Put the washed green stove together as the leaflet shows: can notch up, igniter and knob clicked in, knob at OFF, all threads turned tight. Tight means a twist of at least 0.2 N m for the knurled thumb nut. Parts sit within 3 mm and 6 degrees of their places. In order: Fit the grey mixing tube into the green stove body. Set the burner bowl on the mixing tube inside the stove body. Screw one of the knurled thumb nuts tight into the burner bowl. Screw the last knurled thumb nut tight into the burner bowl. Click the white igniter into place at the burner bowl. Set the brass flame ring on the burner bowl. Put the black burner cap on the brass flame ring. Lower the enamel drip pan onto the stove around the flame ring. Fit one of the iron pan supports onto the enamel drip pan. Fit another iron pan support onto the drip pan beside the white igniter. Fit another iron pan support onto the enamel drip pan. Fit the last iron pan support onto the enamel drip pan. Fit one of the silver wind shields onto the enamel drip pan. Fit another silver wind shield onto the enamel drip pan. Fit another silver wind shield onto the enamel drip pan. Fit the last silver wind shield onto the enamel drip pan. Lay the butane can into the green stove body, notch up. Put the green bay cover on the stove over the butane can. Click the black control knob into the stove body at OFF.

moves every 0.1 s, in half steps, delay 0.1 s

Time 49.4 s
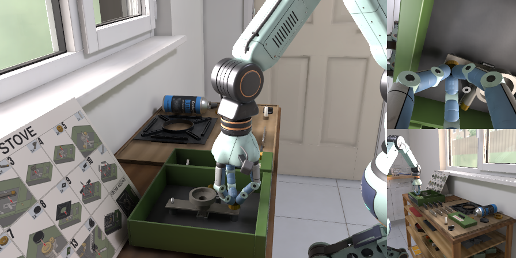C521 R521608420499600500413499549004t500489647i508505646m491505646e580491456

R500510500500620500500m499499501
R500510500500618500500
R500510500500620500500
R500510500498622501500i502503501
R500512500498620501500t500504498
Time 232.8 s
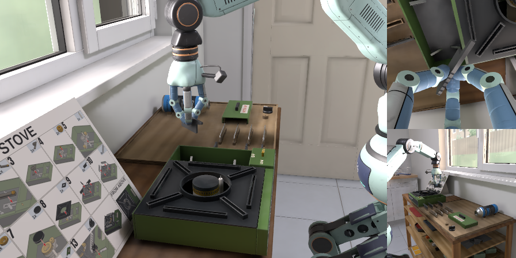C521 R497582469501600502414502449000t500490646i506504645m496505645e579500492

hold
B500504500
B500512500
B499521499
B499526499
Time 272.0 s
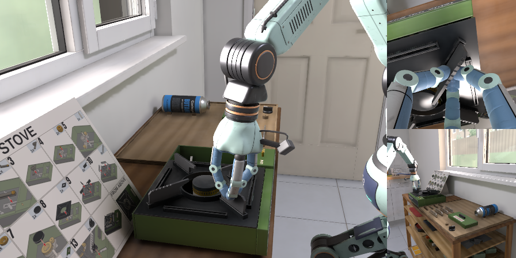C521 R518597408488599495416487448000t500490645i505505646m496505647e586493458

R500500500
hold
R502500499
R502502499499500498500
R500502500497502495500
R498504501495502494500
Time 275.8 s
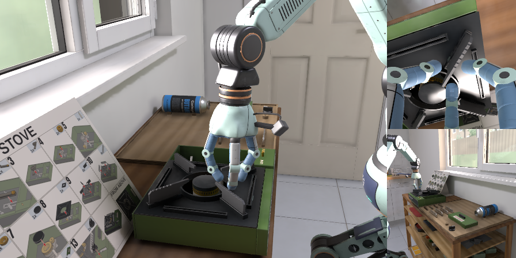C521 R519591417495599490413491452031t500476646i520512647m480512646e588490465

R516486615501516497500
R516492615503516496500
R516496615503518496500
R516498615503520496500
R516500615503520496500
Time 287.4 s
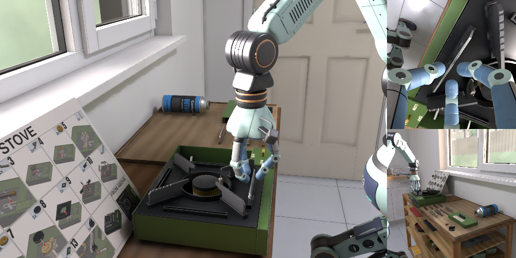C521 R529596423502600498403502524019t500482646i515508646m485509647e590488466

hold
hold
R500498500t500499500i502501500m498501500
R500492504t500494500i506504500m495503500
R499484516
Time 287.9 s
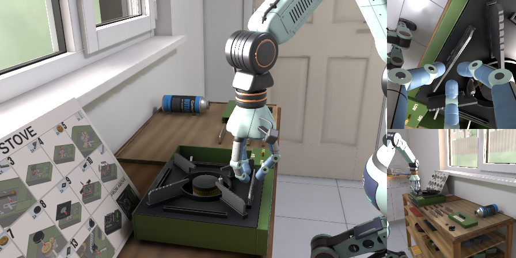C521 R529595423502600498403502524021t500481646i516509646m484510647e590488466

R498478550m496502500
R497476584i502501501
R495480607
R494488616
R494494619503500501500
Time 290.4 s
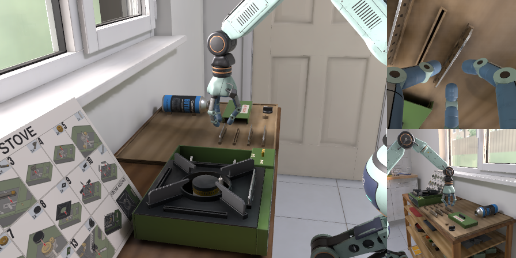C521 R523609539499600500403499523032t500476646i521512647m479512647e586493507

R500518500
R500524500t500504500i495497500m504497500
R500526500t500504501i495497500m505498500
R500522500t500504501i495497500m505498500
R500516500t500505500i495497500m505498500
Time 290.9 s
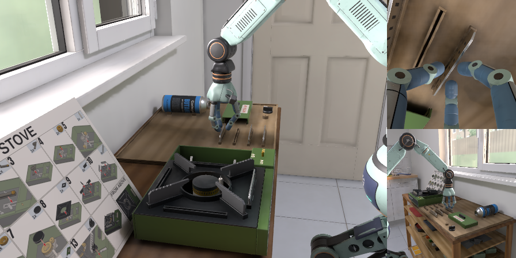C521 R523615539499600500403499523018t500482647i514508647m485509647e583496508

R500510500t500506500i495497500m505497500
R500506500t500506500i495497500m505497500
R500504500t500506500i494497500m505497500
Rt500506499i494497499m505497499
Rt500501499i499499499m505497499
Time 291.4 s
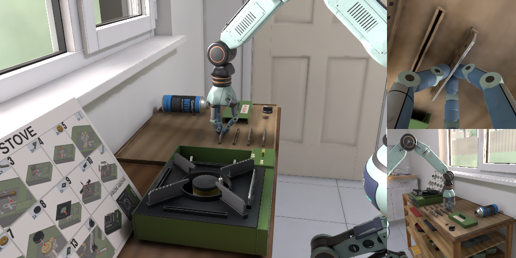C521 R523617539499600500403499523004t500489647i508505648m491506647e582496509

Rt500506497i493494495m506495496
Rt500516491i481487486m518489487
Rt500525484i471482476m526484477
Rt500527482i470481472m529482473
Ri470482472
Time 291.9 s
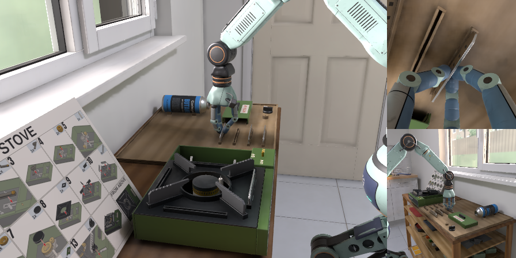C521 R523617539499600500403499523000t500491646i505504646m495504645e582496509

hold
Rm528483474
R500498500
R500490500
R500480500
R500462500
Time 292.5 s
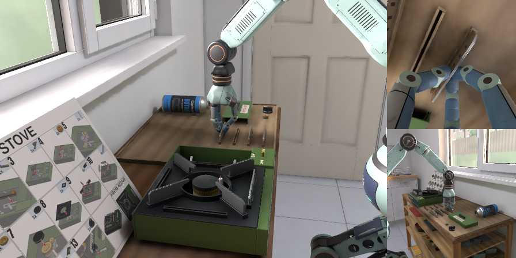C521 R523615539499600500403499523000t500491646i505504646m495504645e583496509

R500442500
R500416500
R498400492
R486412462
R472436429
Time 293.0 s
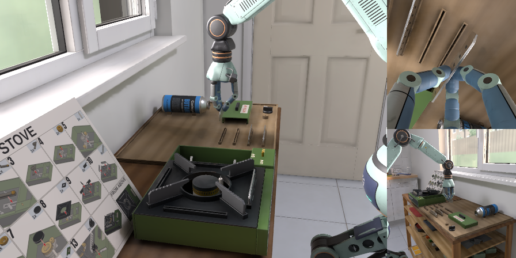C521 R523595537499600500403499523000t500491646i505504646m495504645e590489505

R461462406
R456478397
R455490395
R456494392
R457496394499502498500
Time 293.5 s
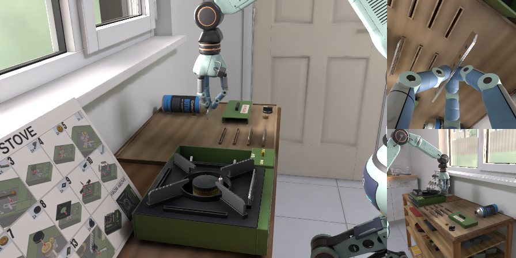C521 R512587511499600500403499523000t500491646i505504646m495504645e590487496

R457500394
R456502392
R455500395
R454500393
R456500392
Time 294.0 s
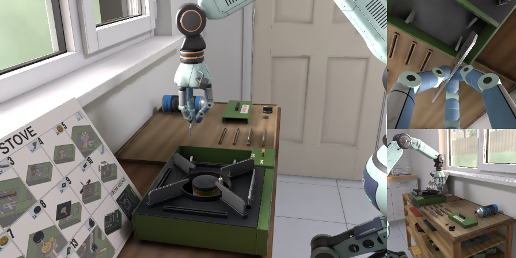C521 R500586481501600500403500524000t500491646i505504646m495504645e582492486

R457500394
R457502394497500499500
R454504393
R454506393
R458510396
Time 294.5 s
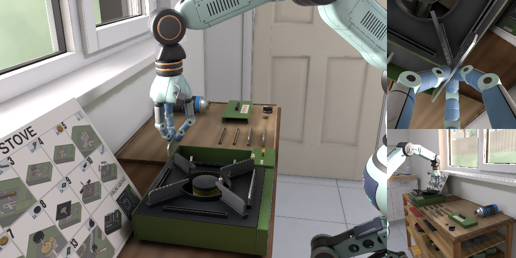C521 R487587451502600499403502524000t500491646i505504646m495504645e571504474

R462518405
R476540441
R490554480
R498536501
hold
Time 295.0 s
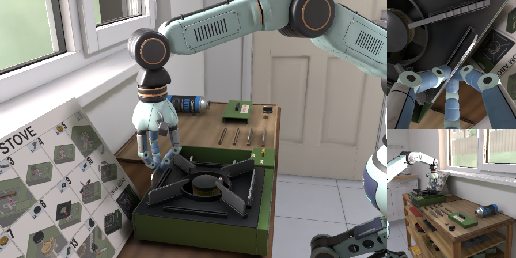C521 R481596435502600499403502524000t500491646i505504646m495504645e562520463

hold
hold
hold
R498504501500502500500
R498508501
R498510501
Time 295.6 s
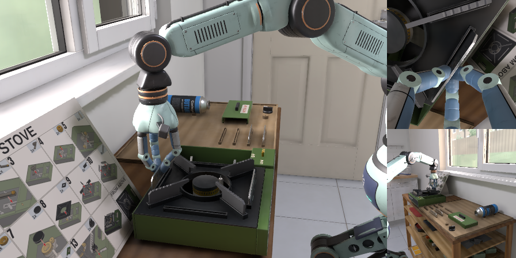C521 R481597435501600499403501524000t500491646i505504646m495504645e562520463

R500510500
R500510500
R500508500
R500510500
R500514500t500525483
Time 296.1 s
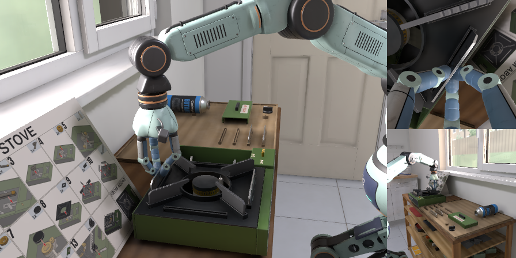C521 R481599435501600499403501525000t500491646i505504646m495504645e561521463

R498496501
R498488501
hold
hold
hold
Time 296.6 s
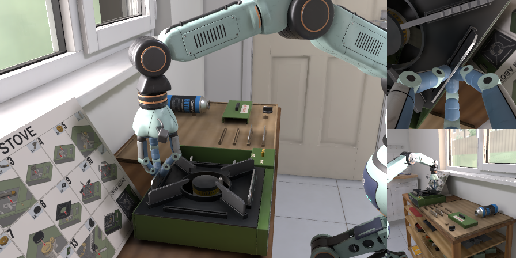C521 R481599435501600499403501525000t500491646i505504646m495504645e561521463

hold
R500502500
hold
R500502500
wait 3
R500502500
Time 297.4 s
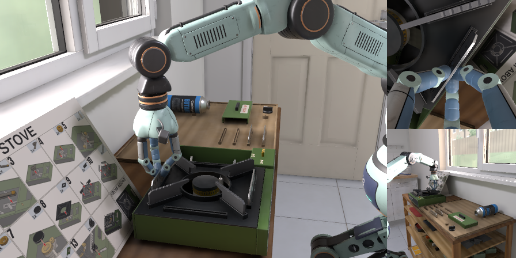C521 R481599435501600499403501525000t500491646i505504646m495504645e561521463

R500506500
R499510498
R499512498
R498508501
hold
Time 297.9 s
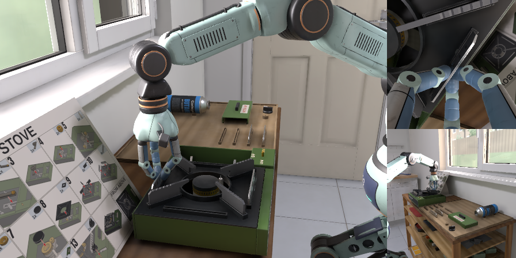C521 R481601435501600499403501525000t500491646i505504646m495504645e561521463

hold
R500500500
hold
hold
hold
Rt500516491i481488486m518489487
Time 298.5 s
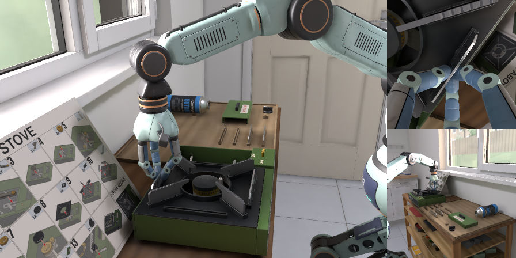C521 R481601435501600499403501525000t500491646i505504646m495504645e561521463

R500502500t500503499i496498498m503498498
Rt500498500i502501500m498501500
R500504500t500496500i504502500m496502500
Rt500493500i509504500m493503500
Rt500492499i509503500m493503500
Rt500495500m494502501
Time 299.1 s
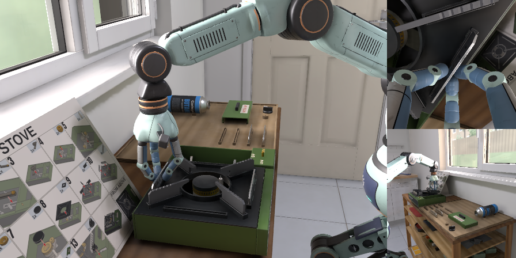C521 R481601435501600499403501525011t500485647i511507646m489507646e561521463

Rt500499500
Ri501501500
R500498500
hold
R500496500
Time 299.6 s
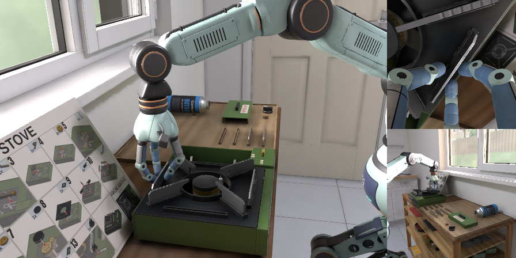C521 R481601435501600499403501525019t500482647i515509646m485508647e561521463

R500494500
R500490500
R500484500
R500478500
R500478500
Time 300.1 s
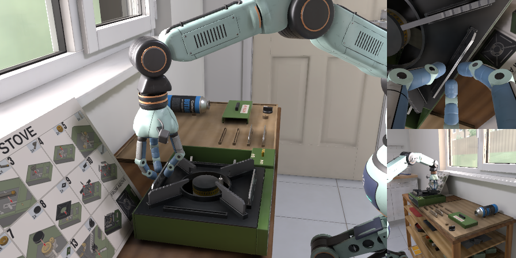C521 R481598435501600499403501525019t500482647i515509646m485508647e562521463

R500488500
hold
hold
R503492505t500494500i505503500m494504500
R510482515
R527478542t500495500
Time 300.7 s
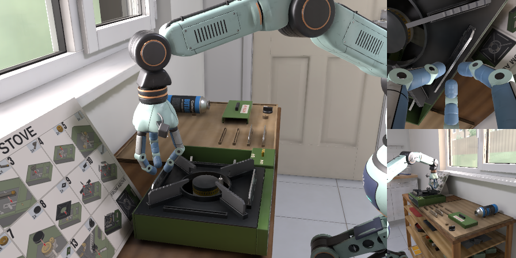C521 R481595436501600499403501525024t500479647i517510646m483510646e563518464

R546476571
R560480591
R566488599
R565494602
R565496602
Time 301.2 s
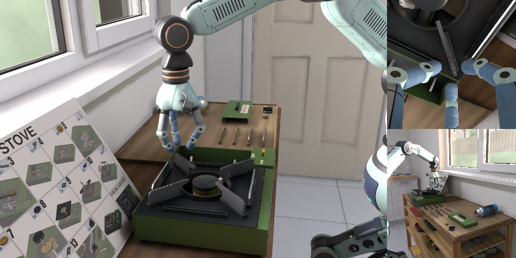C521 R494590455500600499403501525031t500476647i520512646m479512647e574500475

R567498601502500499500
R567500601
R564500600
R564500600502498499500
R567500601
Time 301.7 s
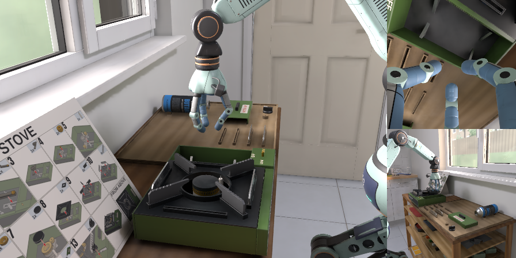C521 R512590483500600499403500525031t500476647i520512646m479512647e589487486

R567500601
R565504602
R564508600
R563516598
R563528596501500502500
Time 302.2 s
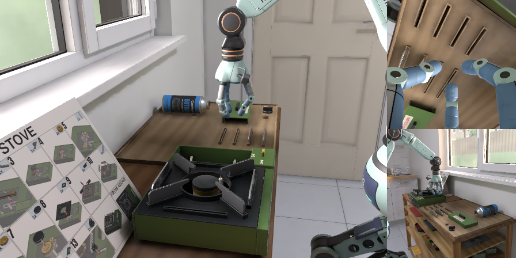C521 R530591511500600499403500524031t500476647i520512646m479512647e601480493

R556546588
R548560576
R532568551
R515564526
R506540508
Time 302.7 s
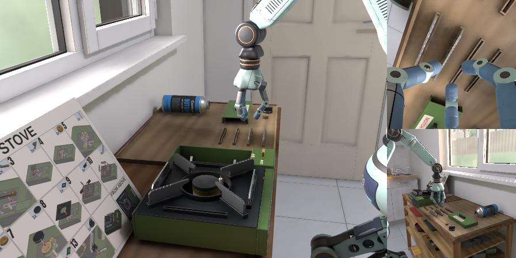C521 R544604533499600499403499524031t500476647i520512646m479512647e600482501

hold
hold
hold
R500508500502498499500t500505500i496498500m504497500
R500518500
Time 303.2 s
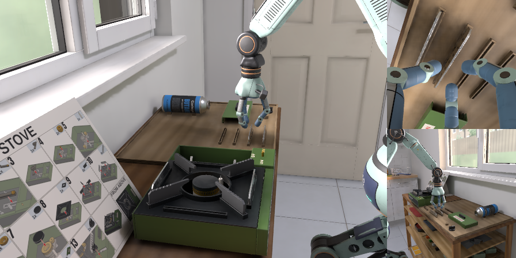C521 R545609534499600500403499524031t500476647i520512646m479512647e598484503

R500524500t500505500i496497500m504497500
R500526500t500505500i496497500m505498500
R500520500t500505500i496497500m505498500
R500514500t500505500i496498500m505498500
R500510500t500505500i496498500m505497500
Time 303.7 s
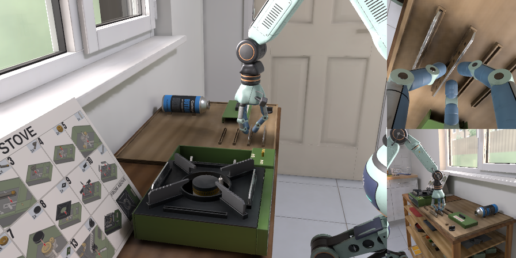C521 R545615534500600501403499523015t500485647i514508647m486508647e594486504

R500508500t500505500i496498500m505497500
Rt500505500i496497500m505497500
Rt500503500i495497500m505497500
Rt500500499i499500500m505496500
Rt500503499i498498499m502498499
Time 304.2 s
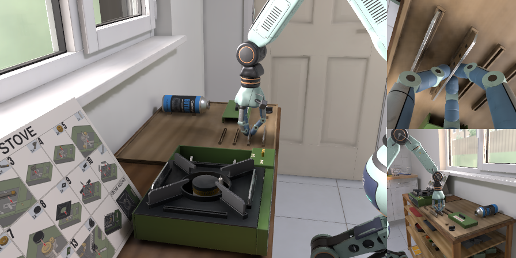C521 R545616534499600501403499523005t500490647i510506647m491506648e594487505

Rt500513493i487492491m513491490
Rt500522487i476485481m524485479
Rt500527482i471482474m529481472
R500500500m527482475
Rm528482474
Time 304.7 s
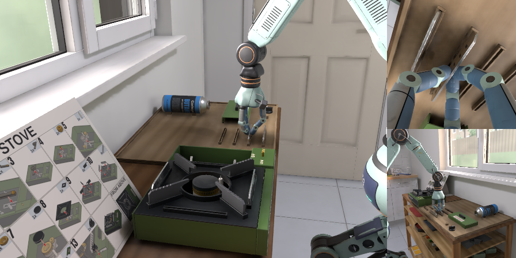C521 R545616534500600501403499523000t500491646i506504645m496504645e594487505

hold
R500498500
R500492500
R500482500500498500500
R498466496500494500500
R494450487500488500500
R486440462500476500500
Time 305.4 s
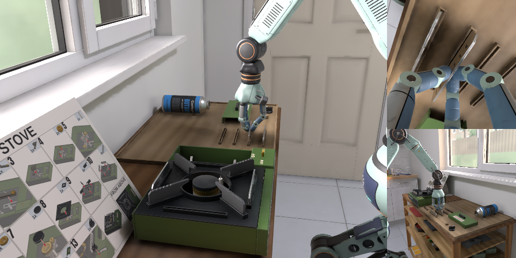C521 R545612534499600501402499521000t500492646i506504645m496505645e596485503

R476438438500464500500
R467450418500454500500
R460466408500448500500
R457478403500444500500
R458486400500440500500
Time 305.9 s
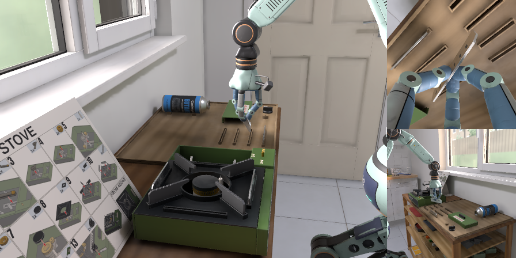C521 R536598513499600501402499480000t500492646i506504645m496505645e602480493

R458492400500438500500
R460498404499438498500
R459500402499438498500
R459500402500440500500
R458500400500442500500
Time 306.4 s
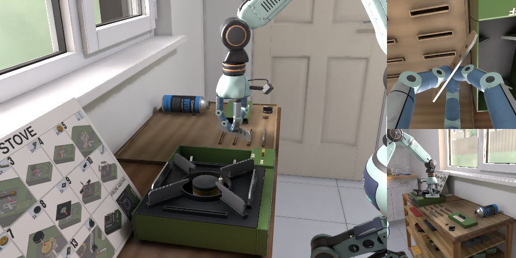C521 R526596489499600502426501433000t500492646i506504645m496505645e597482488

R458500400500444500500
R459500402500450500500
R461500406498458501500
R466500421498470501500
R475500439500480500500
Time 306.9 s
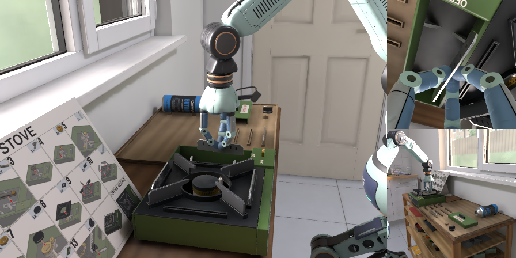C521 R515596461499600502467502406000t500492646i506504645m496505645e588488479

R486500467500488500500
R496500491498496501500
hold
hold
hold
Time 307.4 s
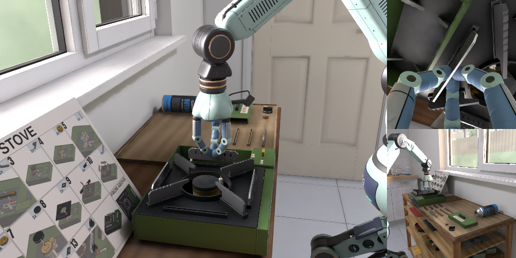C521 R511596453499600502477501403000t500492646i506504645m496505645e585490475

R500504500500502500500
R502508499499504498500
R502510499499504498500
R500510500
R500508500
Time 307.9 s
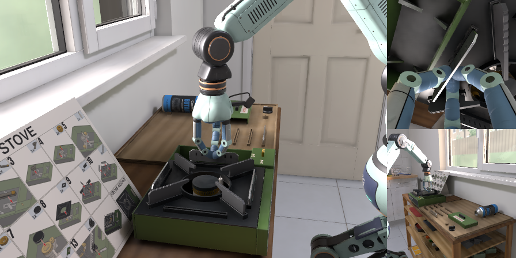C521 R511598453499600501475501403000t500492646i506504645m496505645e584491475

R500508500
R500508500
R500510500
R500510500
R500500500
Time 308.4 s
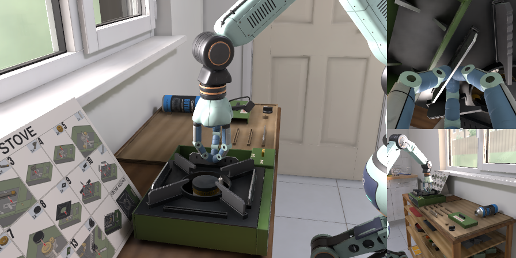C521 R512600453499600501475501403000t500492646i506505645m496505645e583492475

hold
hold
hold
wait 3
R498502501
hold
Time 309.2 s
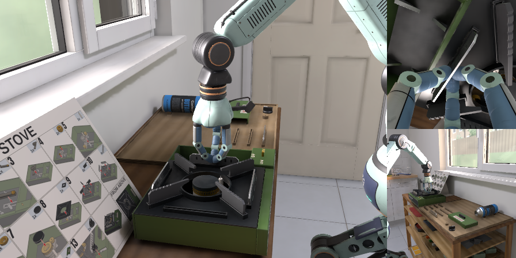C521 R512600453499600501475501403000t500492646i506505645m496505645e583492475

Rm527482474
hold
hold
R500504500
hold
hold
R500502500
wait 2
Rt500513493i485491490m515490489
Rt500501500i499500500m501500500
R499500498t500498500i502501500m498501500
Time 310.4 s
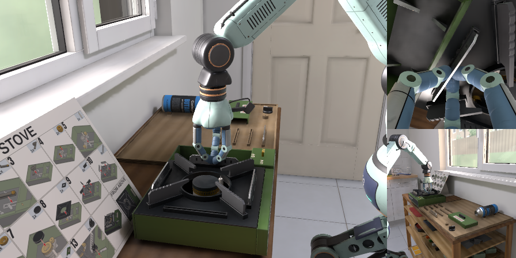C521 R512601453499600501475501403000t500491647i506505645m495505646e583492475

Rt500496500i503502500m497502500
Rt500493499i506502499m493503499
Rt500492499i506502500m493503500
Rt500495500i505502501m493502501
Ri504501501
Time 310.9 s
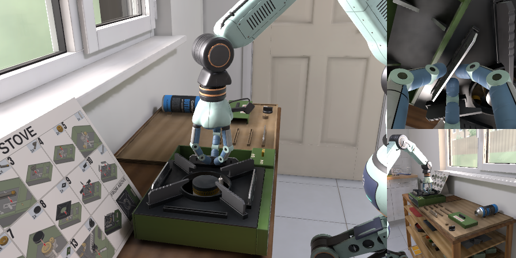C521 R511601453499600501475501403016t500482646i513508645m487509646e583492475

Ri502501501
hold
R500498500
R500496500
R500494500
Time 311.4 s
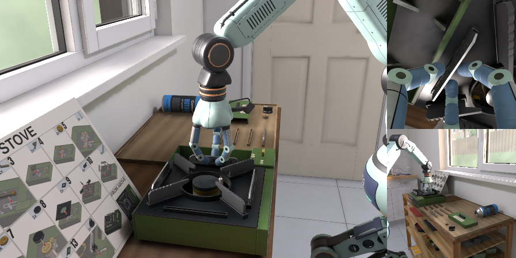C521 R511600453499600501475501403019t500482646i515509646m485509647e583492475

R500488500
R500482500
R500476500
R500480500
hold
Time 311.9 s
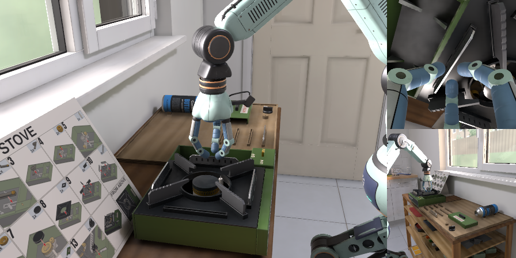C521 R511596453499600501475501403019t500482646i515509646m485509647e584491475

hold
hold
hold
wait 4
R500488500t500494500i506503500m494503500
R504478507500502500500
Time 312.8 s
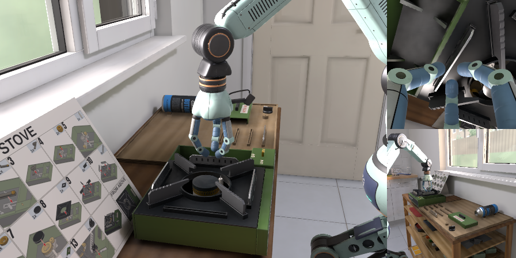C521 R511595453499600501475501403021t500481646i516509646m484510647e585490475

R522476536500514500500
R541478571500526500500
R554484596500540500500
R559490603500548500500
R561494606500556500500
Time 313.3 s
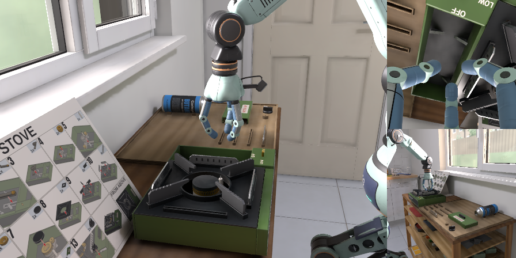C521 R521590469499600501453500412031t500476646i521512646m480512647e594484481

R561498606500562500500
R560500604500564500500
R561500606500566500500
R560504604500566500500
R558508605501566497500
